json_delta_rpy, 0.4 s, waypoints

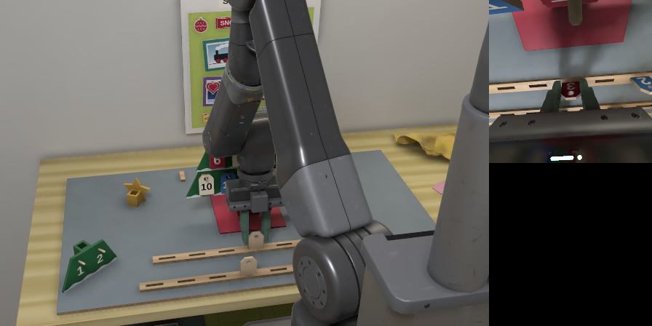R 431 46 41, -12 1 -99, 0 -100 -1, 30. Base. Camera -545 274 838, 83 -17 -53, -19 -98 1

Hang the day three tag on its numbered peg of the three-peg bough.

{"arm": {"position": {"x": -0.1, "y": 0.1, "z": 16.5}, "rotation": {"roll": 0.0, "pitch": -0.2, "yaw": 3.9}, "grip": 0.00}}
